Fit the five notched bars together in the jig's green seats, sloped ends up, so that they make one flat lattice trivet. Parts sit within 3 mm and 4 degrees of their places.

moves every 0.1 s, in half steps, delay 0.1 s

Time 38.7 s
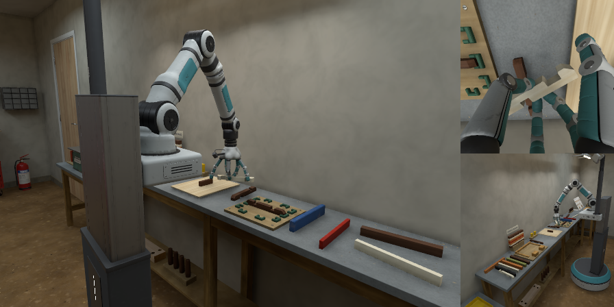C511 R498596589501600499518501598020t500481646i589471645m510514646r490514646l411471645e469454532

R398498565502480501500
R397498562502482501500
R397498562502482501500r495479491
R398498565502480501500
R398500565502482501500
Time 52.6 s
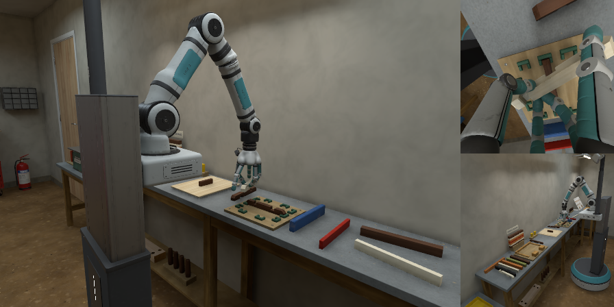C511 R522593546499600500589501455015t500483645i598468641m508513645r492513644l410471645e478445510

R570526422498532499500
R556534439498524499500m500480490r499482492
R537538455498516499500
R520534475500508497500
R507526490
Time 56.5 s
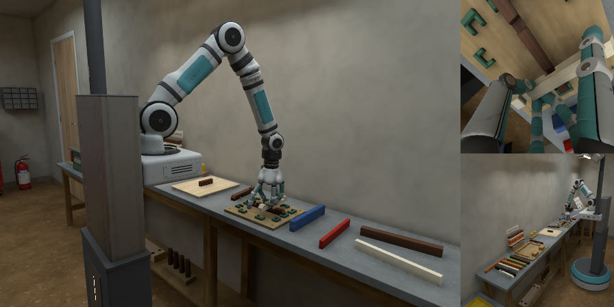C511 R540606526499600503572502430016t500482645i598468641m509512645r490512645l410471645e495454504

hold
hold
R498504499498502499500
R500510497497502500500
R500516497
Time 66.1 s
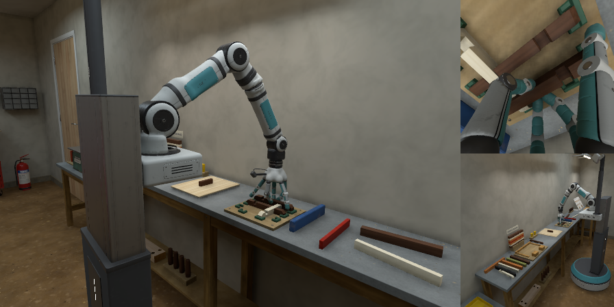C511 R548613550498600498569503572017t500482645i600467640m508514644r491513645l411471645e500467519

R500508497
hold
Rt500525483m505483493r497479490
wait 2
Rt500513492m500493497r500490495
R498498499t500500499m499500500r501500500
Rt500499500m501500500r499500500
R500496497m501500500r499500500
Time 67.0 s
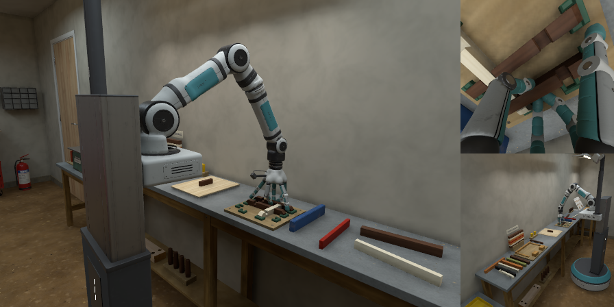C511 R548614550498600498569503572019t500480645i600467640m508514645r492514645l411471645e500468519

Rt500500499m502500500r499500500
R500492497t500500499i501500499m502501500r498501500l498500499
R498482499t500496500m505504500r495504500l497499499
R498472499t500490501i505498496m508509501r491510500l487496493
R500450497501500498500t500488501i509497493m509511501r491511501l484495491
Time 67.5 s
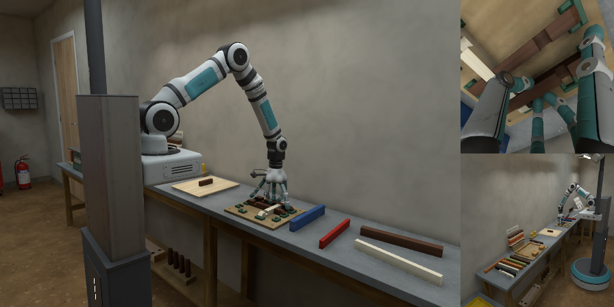C511 R548611550498600498569503572027t500477645i598468641m512517645r488517645l409470644e499465518

R501432498504500498500t500492501l485495490
R500436497i511497490m503504501l489496492
R498454496
R500476497
R501492498501500498500l496499497
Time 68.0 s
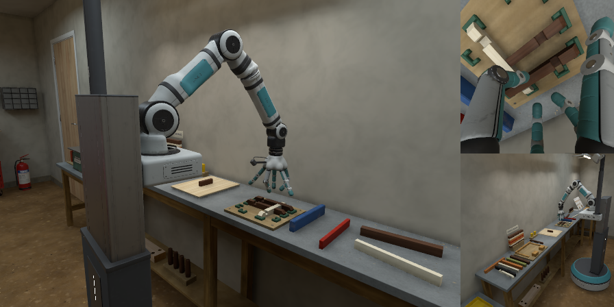C511 R548597550499600500569501572050t500466647i607465634m519527646r481527646l390464632e493457514

hold
Ri505498495
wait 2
R498500499l498499498
hold
R498498499i502499498
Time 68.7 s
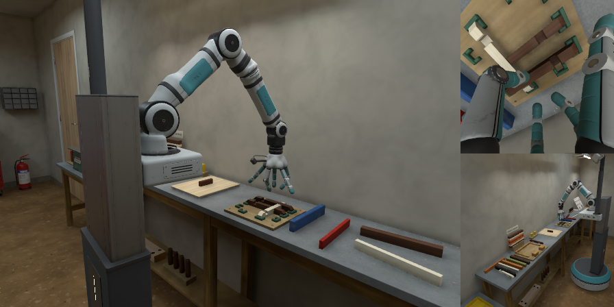C511 R548597550500600500569500572050t500466647i608465633m519527646r481527646l388464630e493457514

hold
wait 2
B500501500
B500504500
Ri505499495 B499507500
B498511500
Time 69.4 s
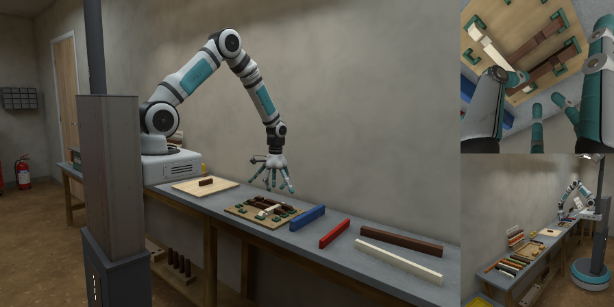C511 R548597551500600500569500572050t500466647i608465634m519526646r481527646l387463629e492457514

Ri503499498 B498516500
B498520500
Ri504499496 B498523500
Ri503499497 B497526500
B496530500
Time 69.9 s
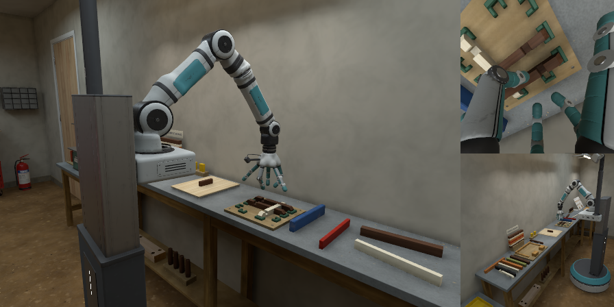C511 R540597558500600500569500572050t500466647i611464631m519526646r481527646l387463629e483457523

B496533500
B496536500
B496540500
B495543500
B495546500
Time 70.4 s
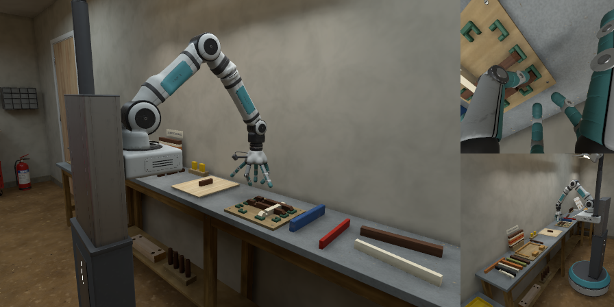C511 R526597573500600500569500572050t500466647i612464629m519526646r481527646l387463629e468457538

B494549500
B494551500
B494553499
B494555499
B493558500
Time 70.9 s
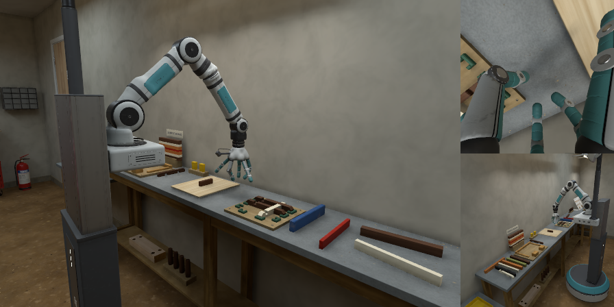C511 R505597592500600500569500572050t500466647i612464629m519526646r481527646l387463629e447457558

B493560500
B493561500
B493562500
B493563500
B493564500
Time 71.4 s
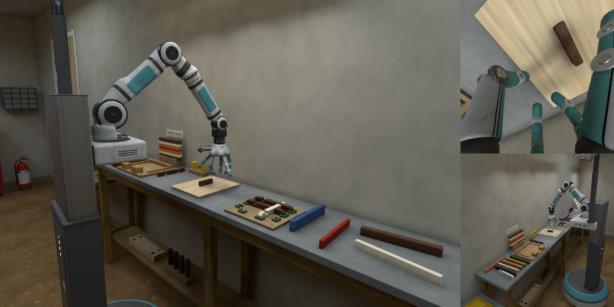C511 R483597614500600500569500572050t500466647i612464629m519526646r481527646l387463629e428457577

B493565500
B492566500
B492566500
B493565500
B493565500
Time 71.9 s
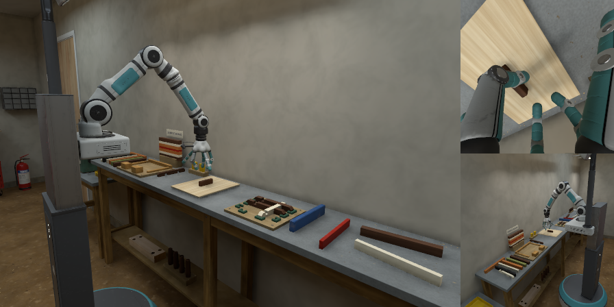C511 R454597642500600500569500572050t500466647i612464629m519526646r481527646l387463629e396457608

B492565500
B492564499
B493563499
B493562500
B493560500
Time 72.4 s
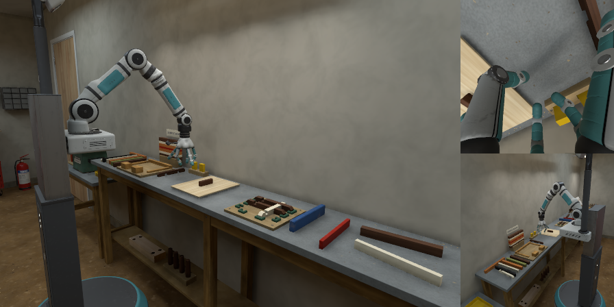C511 R429597667500600500569500572050t500466647i612464629m519526646r481527646l387463629e371457633

B494559500
B494557500
B494555500
B494553500
B494551500
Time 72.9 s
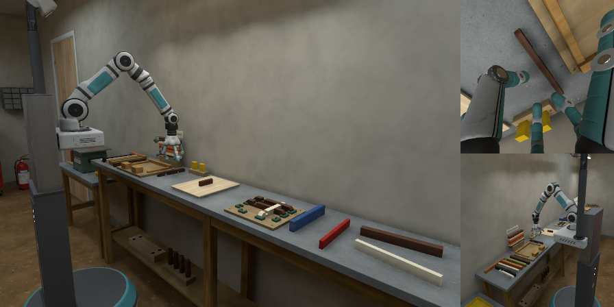C511 R406597690500600500569500572050t500466647i612464629m519526646r481527646l387463629e348457655

B494548500
B495545500
B495542500
B495539500
B496535500
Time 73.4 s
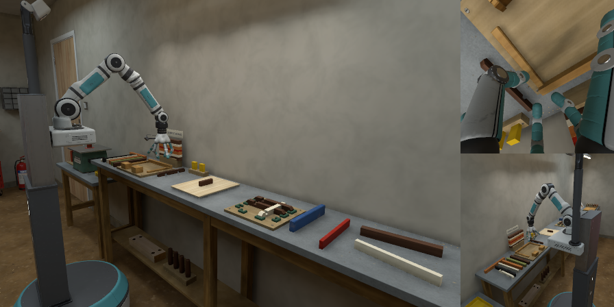C511 R387597708500600500569500572050t500466647i612464629m519526646r481527646l387463629e330457673

B497532500
B497529500
B497526500
B497522500
B498518500
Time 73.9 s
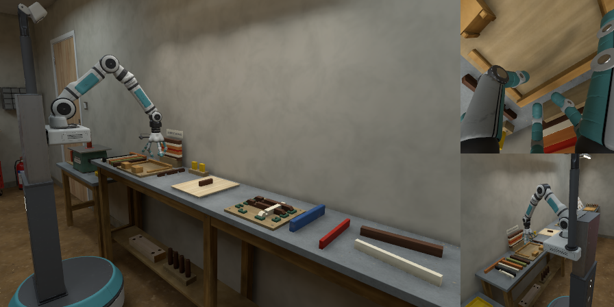C511 R375597719500600500569500572050t500466647i612464629m519526646r481527646l387463629e319457684

B498514500
B499510500
B499506500
hold
hold
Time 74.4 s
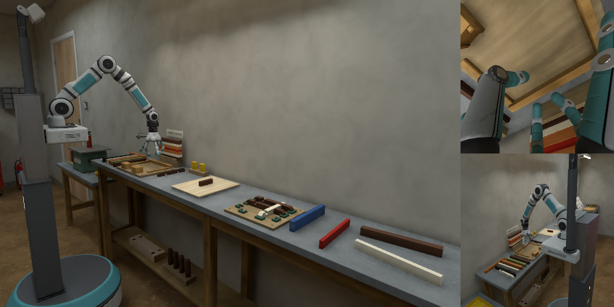C511 R371597723500600500569500572050t500466647i612464629m519526646r481527646l387463629e316457687

hold
hold
hold
R487490508501504498500
R472484519501510498500
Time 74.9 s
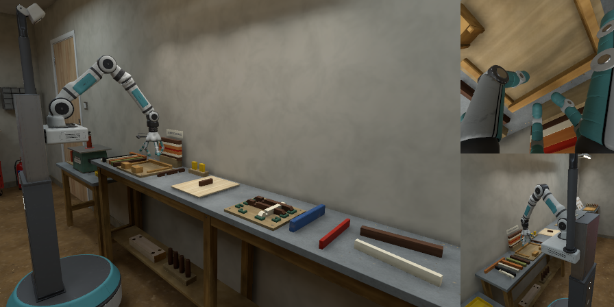C511 R371597723500600500569500572050t500466647i612464629m519526646r481527646l387463629e316457687

R448482539504522498500
R425484557505532496500
R410490568506542495500
R407494571507550493500
R414496566506552492500
